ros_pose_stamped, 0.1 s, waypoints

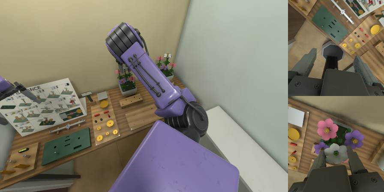R 574 -495 244, 8 0 -100, -3 -100 0, 53. L 565 38 405, 0 0 -100, 0 -100 0, 94. Base. Head -55 52. Camera 93 -61 730, 35 -50 -79, -82 -57 0
right_pose: {position: {x: 0.5739, y: -0.4953, z: 0.2441}, orientation: {x: -0.999, y: 0.013, z: -0.042, w: 0.000}}
right_gripper: {position: 0.0525}
left_pose: {position: {x: 0.5649, y: 0.0378, z: 0.4046}, orientation: {x: 1.000, y: 0.000, z: 0.000, w: 0.000}}
left_gripper: {position: 0.0940}
base: {forward: 0.0000, left: 0.0000, turn_left: 0.000}
head: {pan: -0.958, tilt: 0.911}

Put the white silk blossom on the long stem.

right_pose: {position: {x: 0.5741, y: -0.4954, z: 0.2379}, orientation: {x: -0.999, y: 0.019, z: -0.043, w: 0.000}}
right_gripper: {position: 0.0473}
left_pose: {position: {x: 0.5650, y: 0.0378, z: 0.4045}, orientation: {x: 1.000, y: 0.000, z: 0.000, w: 0.000}}
base: {forward: 0.0000, left: 0.0001, turn_left: 0.000}
head: {pan: -0.956, tilt: 0.911}
